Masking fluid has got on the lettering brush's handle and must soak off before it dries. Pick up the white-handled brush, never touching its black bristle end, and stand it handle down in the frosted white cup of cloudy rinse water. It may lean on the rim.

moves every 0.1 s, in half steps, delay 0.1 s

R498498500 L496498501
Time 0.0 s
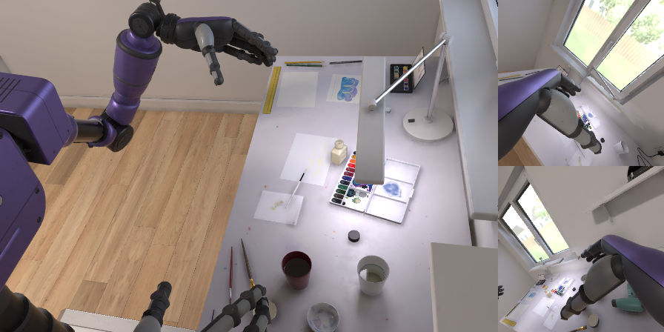C547 R452691341529537588596482476168t526482716i537682718m507683719r478684713l451681680e343758218 L470688520555541427423492437168t526518716i537318718m507317719r478316713l451319680e334758542

Li499500500m500503500
Li496500500m500534497r500518502l500504502
R496498501 Li493500499m501577474r501572489l503539511
Li492500499m503595433r503603448l510593492
Li494499499m503568425r504588407l513606444
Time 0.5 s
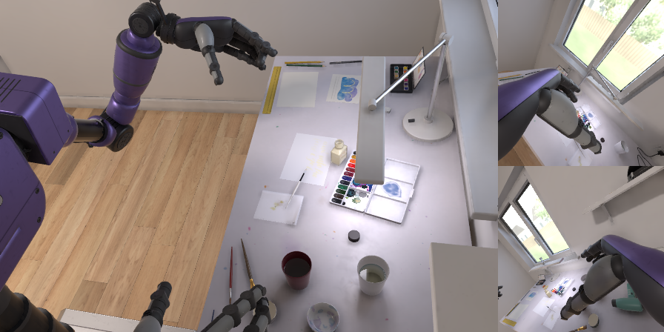C547 R452691341529537588596483476168t526482716i537682718m507683719r478684713l451681680e343758218 L469688520555541427423491437145t526519716i531318718m507376705r478365710l453344689e334758542

L498498500m503529446r504541419l509569421
Lr502508456l503520437
Lm501502489l500500475
Lm500500492r500500496l500497492
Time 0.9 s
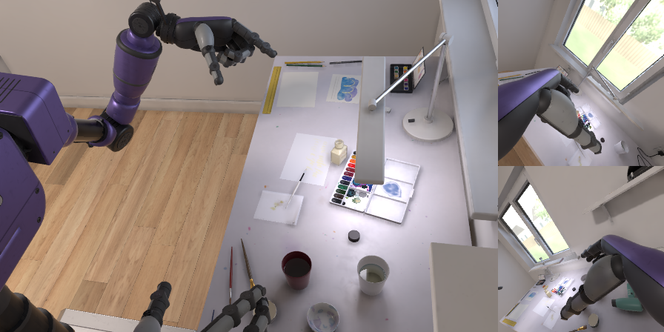C547 R452691341529537588596483476168t526482716i537682718m507683719r478684713l451681680e343758218 L470688520555541427423491437122t526519716i527317717m511424637r483430618l462434611e334758542

Ll501498495
hold
hold
hold
hold
